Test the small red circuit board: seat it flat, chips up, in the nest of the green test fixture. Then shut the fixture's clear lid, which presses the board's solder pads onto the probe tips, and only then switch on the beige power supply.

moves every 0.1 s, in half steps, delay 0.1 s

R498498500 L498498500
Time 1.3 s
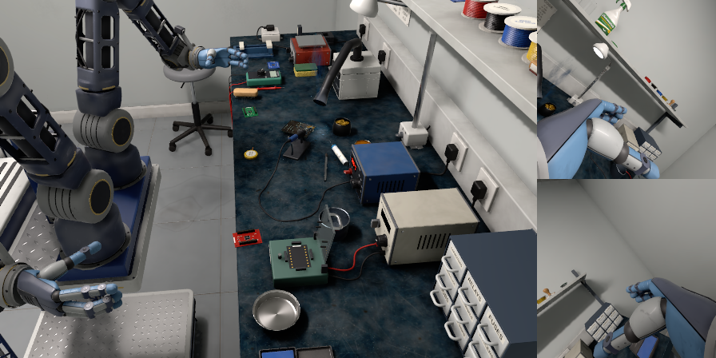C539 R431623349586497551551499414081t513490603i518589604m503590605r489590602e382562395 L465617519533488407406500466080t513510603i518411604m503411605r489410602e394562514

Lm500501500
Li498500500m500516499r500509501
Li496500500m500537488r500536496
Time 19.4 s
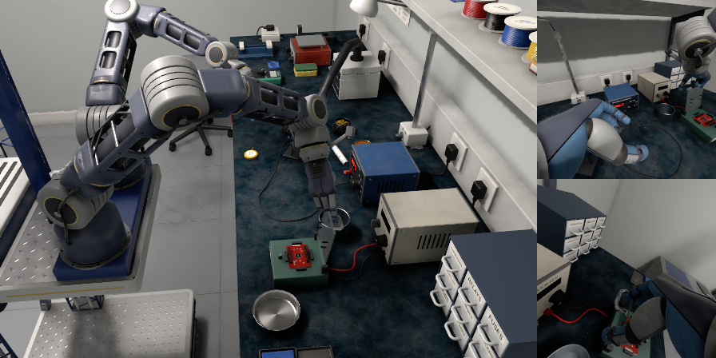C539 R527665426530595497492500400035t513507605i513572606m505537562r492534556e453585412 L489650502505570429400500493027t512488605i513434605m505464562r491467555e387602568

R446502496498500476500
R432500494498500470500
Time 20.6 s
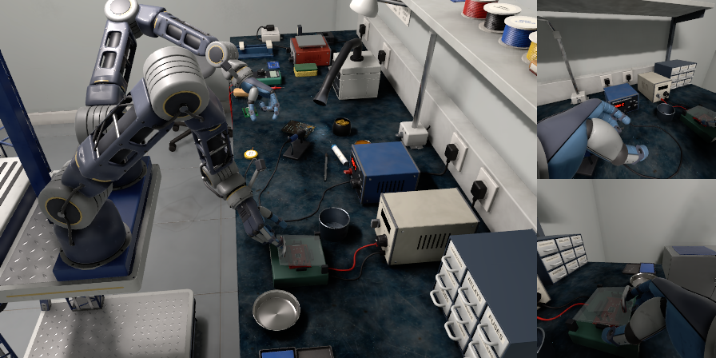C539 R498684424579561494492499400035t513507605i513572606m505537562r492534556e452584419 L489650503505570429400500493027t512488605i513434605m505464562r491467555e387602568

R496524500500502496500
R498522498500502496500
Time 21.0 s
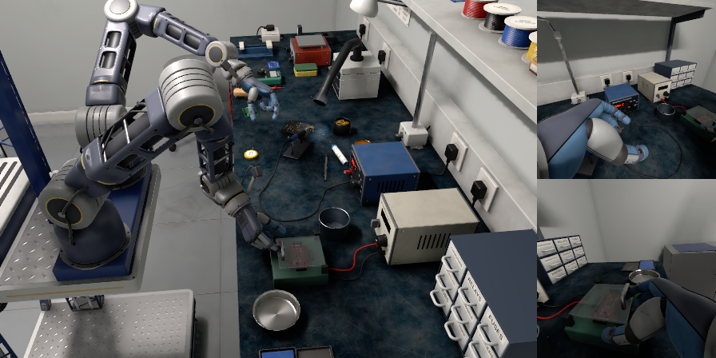C539 R497688424582557492492498400035t513507605i517572606m505537562r492534556e458591420 L489650503505570429400500493027t512488605i513434605m505464562r491467555e387602568

hold
R502518498i492499500
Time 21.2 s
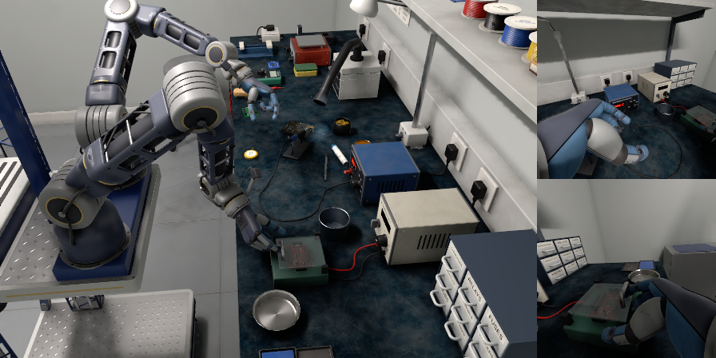C539 R497689424582556491492497400036t513507605i520573606m505537562r492534556e460593421 L489650503505570429400500493027t512488605i513434605m505464562r491467555e388602568

Ri490498499
hold
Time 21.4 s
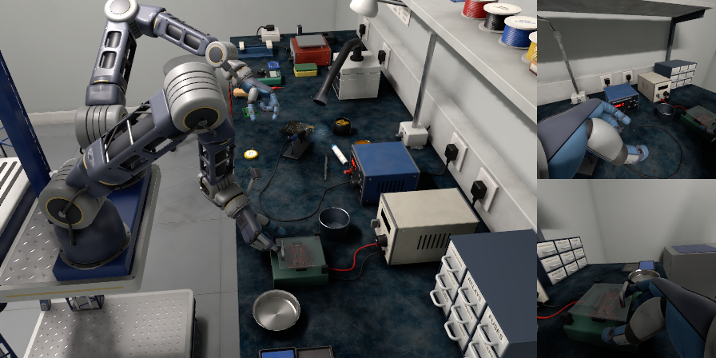C539 R497689424582556491492496400036t513506605i520574606m505537562r492534556e460593421 L489650503505570429400500493027t512488605i513434605m505464562r491467555e388602568

R502510496t499510500i492488500
R502496496i493487500
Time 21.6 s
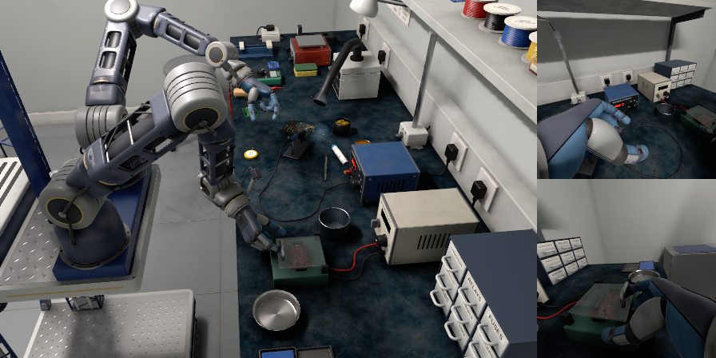C539 R497689424582556491491496400034t513508605i518573605m505537562r492534556e459592421 L489650503505570429400500493027t512488605i513434605m505464562r491467555e388602568

R492486498t500509499
R478482500t500507499
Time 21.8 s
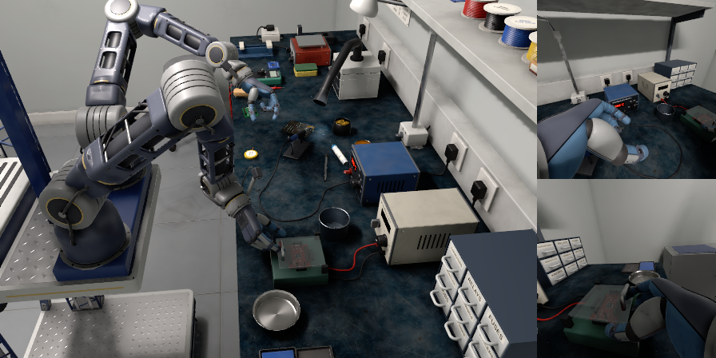C539 R497688423582557491491497400026t512514605i515569606m505537562r492534556e458591421 L489650503505570429400500493027t512488605i513434605m505464562r491467555e388602568

R470472498t500503500
R472460496t500502500i500496500
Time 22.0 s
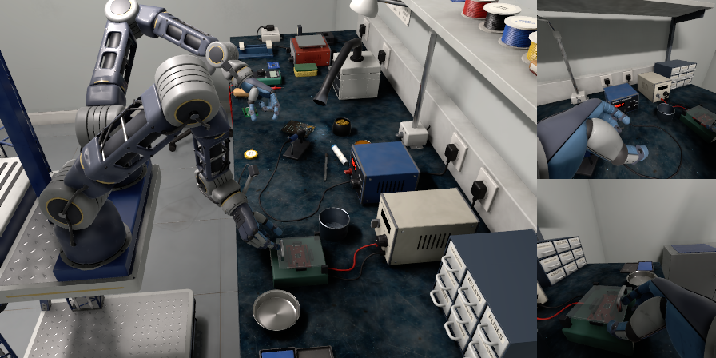C539 R495686423581558493492499400019t512518604i512562605m505537562r492534556e456589420 L489650503505570429400500493027t512488605i513434605m505464562r491467555e388602568

R492448500502498500500i500496500
R522440506t501511497i502487497m500500498r500500498e448452488
